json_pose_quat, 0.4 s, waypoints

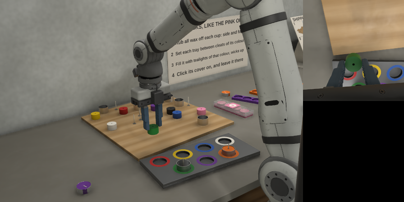R 502 70 105, 0 0 -100, 0 -100 0, 34. Base. Camera -315 558 529, 81 -48 -35, -53 -84 -6
{"arm": {"position": [0.502, 0.070, 0.105], "rotation": [0.002, -1.000, -0.001, -0.002], "gripper": 0.034}, "base": [0.000, 0.000, 0.000]}

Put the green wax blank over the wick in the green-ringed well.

{"arm": {"position": [0.370, 0.064, 0.094], "rotation": [0.002, -1.000, -0.001, 0.000], "gripper": 0.031}}
